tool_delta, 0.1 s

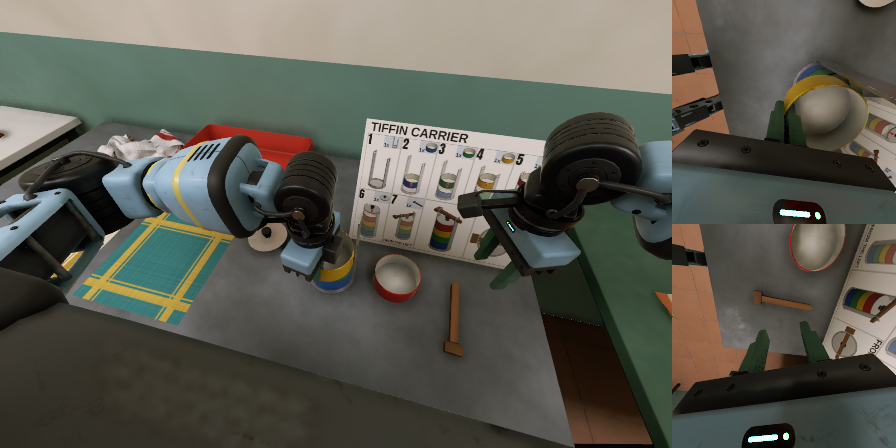R 249 365 214, 0 100 -1, -10 1 99, 44. L -37 429 244, -1 100 0, 41 0 91, 3. Base. Head 14 50. Camera 564, 0 77 64, 100 0 0

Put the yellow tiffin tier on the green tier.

R500500500 L502512500500500500497 B500500500 E500500
